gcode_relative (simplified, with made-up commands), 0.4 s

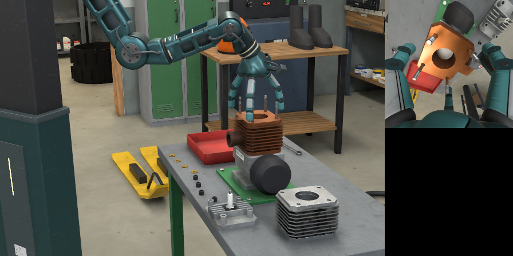R 344 -408 231, 0 0 -100, -77 63 0, 143, tips 0 -80 153, 69 40 152, -69 40 153. Base. Camera -1030 -1163 664, 78 55 -30, 57 -82 -3

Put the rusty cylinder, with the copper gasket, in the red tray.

G91 G1 X0.1 Y0.2 Z-27.0
